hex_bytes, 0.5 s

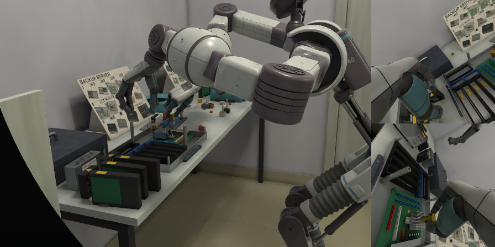R -71 419 1527, -41 82 39, -78 -10 -62, 9, tips 22 36 153, 23 77 155, 9 55 81. L -160 310 1226, 0 100 0, 92 0 -39, 63, tips 22 -17 153, 30 -99 154, 6 -100 154. Base. Camera 1325, -1 29 96, 100 4 0

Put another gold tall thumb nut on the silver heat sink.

8BE7EA9057FE7F67E7FFF7FC7FA8048008008008007FD7F1800800800800800800796800800800800800800800800800800800800
